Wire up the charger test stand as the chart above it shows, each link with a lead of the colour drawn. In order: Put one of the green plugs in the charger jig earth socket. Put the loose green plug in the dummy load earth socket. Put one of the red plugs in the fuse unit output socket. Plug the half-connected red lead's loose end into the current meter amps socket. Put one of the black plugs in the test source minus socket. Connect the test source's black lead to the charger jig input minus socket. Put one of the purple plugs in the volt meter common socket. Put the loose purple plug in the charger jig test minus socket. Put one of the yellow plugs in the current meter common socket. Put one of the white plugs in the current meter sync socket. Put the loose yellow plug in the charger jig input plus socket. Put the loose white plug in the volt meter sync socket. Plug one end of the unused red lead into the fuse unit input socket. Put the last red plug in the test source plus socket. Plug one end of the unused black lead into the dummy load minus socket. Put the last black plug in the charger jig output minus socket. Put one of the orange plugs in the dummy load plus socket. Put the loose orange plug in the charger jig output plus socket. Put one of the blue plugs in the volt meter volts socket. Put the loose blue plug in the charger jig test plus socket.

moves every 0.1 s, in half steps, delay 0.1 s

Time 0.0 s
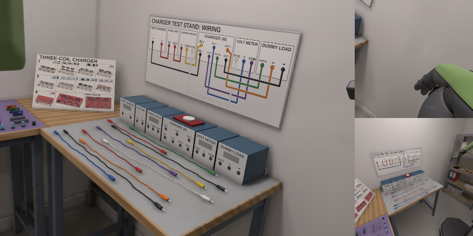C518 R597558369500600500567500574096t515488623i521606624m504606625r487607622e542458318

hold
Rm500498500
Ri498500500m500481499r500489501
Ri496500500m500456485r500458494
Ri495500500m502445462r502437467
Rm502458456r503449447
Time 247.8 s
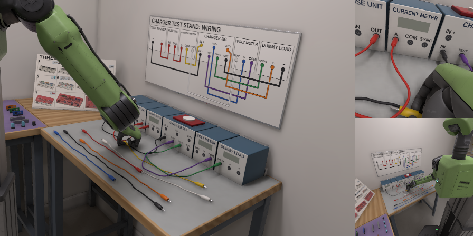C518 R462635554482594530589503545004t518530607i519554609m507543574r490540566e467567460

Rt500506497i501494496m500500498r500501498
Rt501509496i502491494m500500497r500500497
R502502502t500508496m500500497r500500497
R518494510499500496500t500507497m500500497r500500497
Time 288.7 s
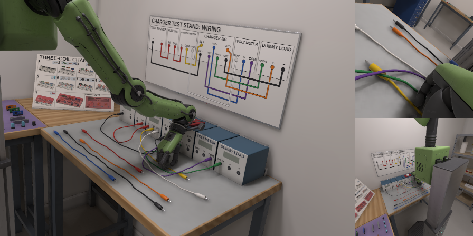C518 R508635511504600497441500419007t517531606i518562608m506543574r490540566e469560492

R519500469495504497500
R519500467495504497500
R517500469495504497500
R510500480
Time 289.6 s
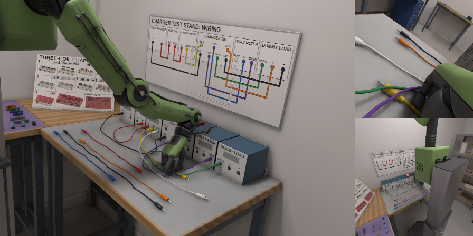C518 R513635504506600493438498421007t517531606i518562608m506543574r490540566e471560489

R508500493498502500500
R513502486496504499500
R516502481496506499500
R515502479496506499500t501500501
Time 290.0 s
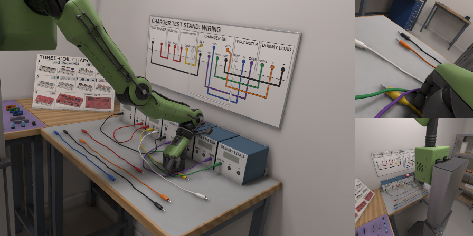C518 R515635501507599491436497423006t517532606i518562608m506543574r490540566e474558490

R509502486
R504502493
hold
hold
Rt501503501i500496500
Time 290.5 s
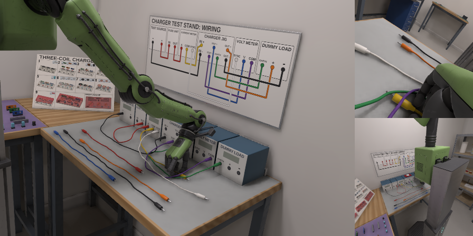C518 R516635500507599490435497424006t517532606i518562608m506543574r490540566e475557490

Rt501504501i501495500
Ri501495500
Ri500495500
Rt500502500i500495500
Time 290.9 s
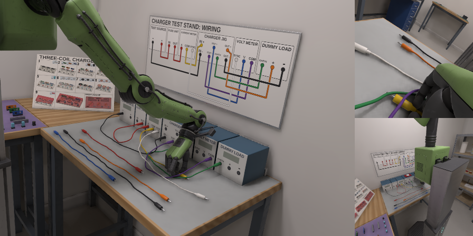C518 R516635500507599490435497424000t518536606i519557608m506543574r490540566e475557489

Ri501495500
Rt500499500i500499500
Rt500501499i500497498m500500499r500500499
Rt501505498i501494497m500500497r500500497
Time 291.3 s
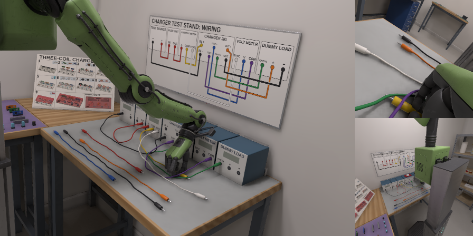C518 R516635499507599490435496424000t517536606i519554608m506543574r490540566e475557489

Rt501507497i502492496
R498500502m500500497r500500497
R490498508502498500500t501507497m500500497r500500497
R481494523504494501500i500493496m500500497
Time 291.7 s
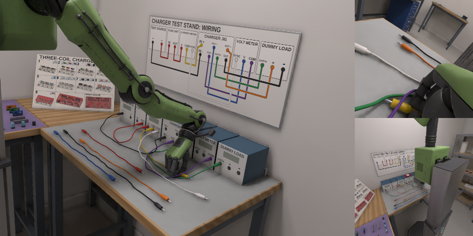C518 R515635500507599490436497424000t518537606i521553608m506544570r490540562e474558489

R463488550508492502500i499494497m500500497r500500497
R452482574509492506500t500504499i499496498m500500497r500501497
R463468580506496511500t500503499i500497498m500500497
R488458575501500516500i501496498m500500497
